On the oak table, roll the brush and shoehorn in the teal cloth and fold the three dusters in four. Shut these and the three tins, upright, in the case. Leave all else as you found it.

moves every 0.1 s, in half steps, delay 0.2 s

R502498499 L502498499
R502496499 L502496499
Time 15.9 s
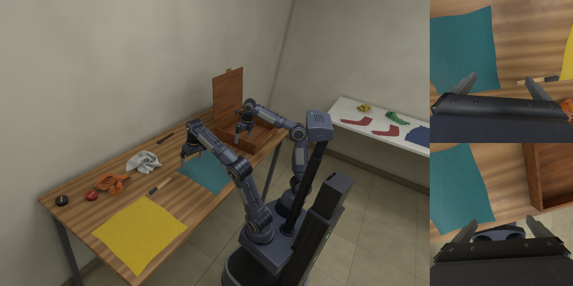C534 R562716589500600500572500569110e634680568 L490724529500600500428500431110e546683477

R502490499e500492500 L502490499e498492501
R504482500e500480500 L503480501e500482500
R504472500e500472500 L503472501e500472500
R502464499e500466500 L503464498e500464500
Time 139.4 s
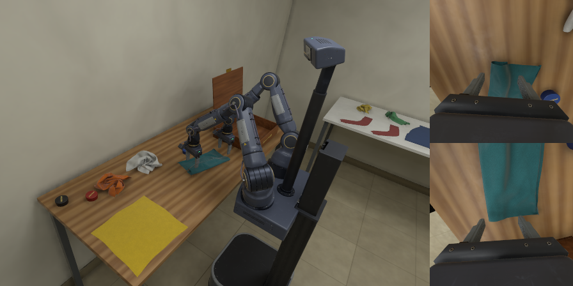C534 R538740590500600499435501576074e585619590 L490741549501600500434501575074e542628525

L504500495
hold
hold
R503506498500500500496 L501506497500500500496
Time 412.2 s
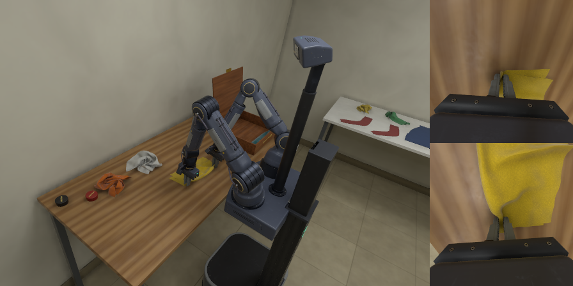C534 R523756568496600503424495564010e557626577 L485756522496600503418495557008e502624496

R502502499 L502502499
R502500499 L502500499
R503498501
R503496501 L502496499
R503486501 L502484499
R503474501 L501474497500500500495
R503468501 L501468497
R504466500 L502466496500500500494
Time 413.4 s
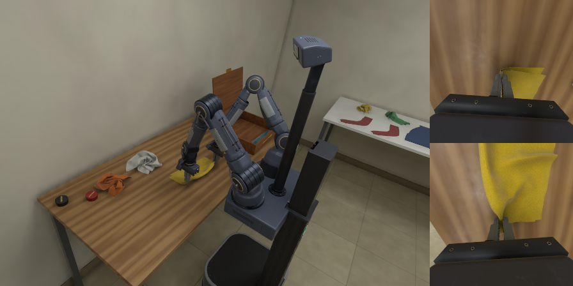C534 R524746568496600503423495563008e566620579 L485746521497600503418496557002e506617488

R504456500498496497500 L511456491498500497500
R504456500498496497500 L509456492
R504458500499496498500 L508458491497498499500
R504458500499496498500 L508458491497498499500
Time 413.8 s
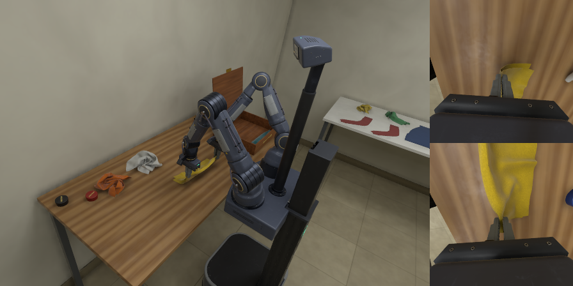C534 R525737569498600501421498561008e573616581 L487737520498600502418497557002e510612480

R504458500499496498500 L509458492498500497500
R504458500499496498500 L509458492
R503458498499496498500 L508458491499500498500
R503460498499496498500 L508460491
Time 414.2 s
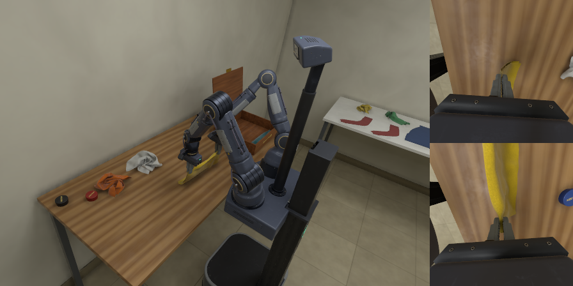C534 R525729569499600501419499559008e578614582 L488729518499600501418499557002e513609475

R504476500 L506474494499500498500
R502490499
hold
hold
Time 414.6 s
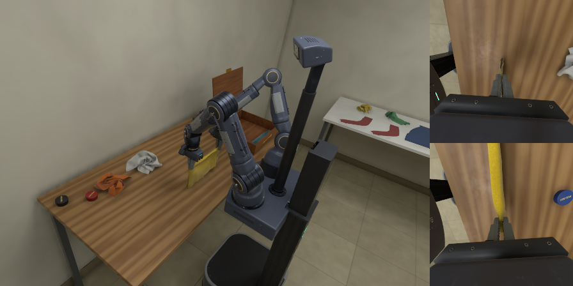C534 R526722569500600500418500557008e583611582 L490722517501600500418500557002e517607469

hold
hold
hold
hold
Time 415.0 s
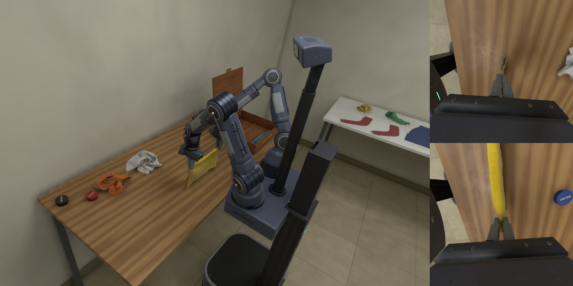C534 R526722568500600500418500557008e583611582 L489722517501600500418501557002e517607470

hold
hold
hold
hold
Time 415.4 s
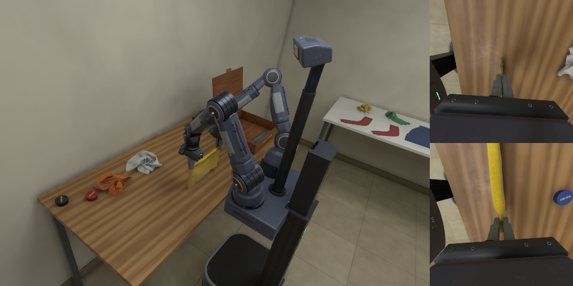C534 R526722568500600500418500557008e583611582 L489722517501600500418500557002e517607470

hold
hold
hold
hold
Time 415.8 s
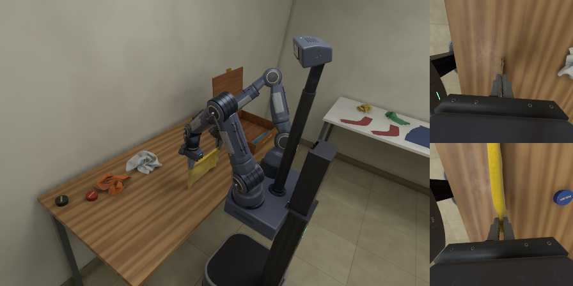C534 R526722568500600500418500557008e583611582 L489722517501600500418500557002e517607470

hold
hold
hold
hold
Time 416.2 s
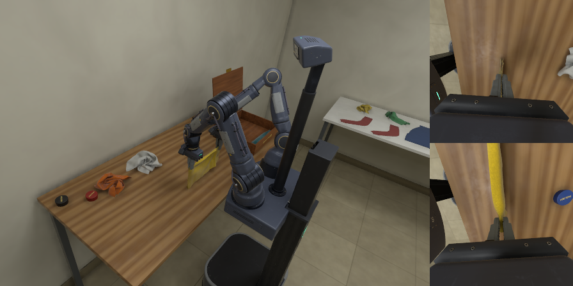C534 R526722568500600500418500557008e583611582 L489722517501600500418500557002e517607470

R514498492 L514498492
R528496484 L527498482
R535494477 L536496474
R537494476 L538496473498500501500
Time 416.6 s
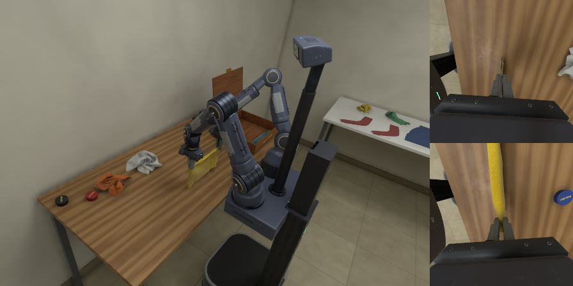C534 R526722568500600500418500557008e583611581 L490722516501600500418501557002e518607469

R531496482 L530498480
R524498486 L523500484
R514500492 L513500490
R503502498 L503502498
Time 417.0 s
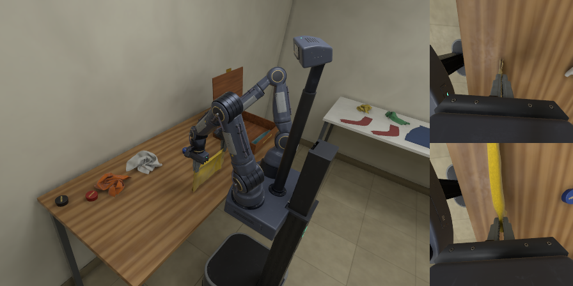C534 R533721563500600500418500557008e588608579 L497721511500600500418500557002e521605465

R492508507 L492508507
R482516513 L482516513
R477522516 L477520516
R475522517499500498500 L475522517
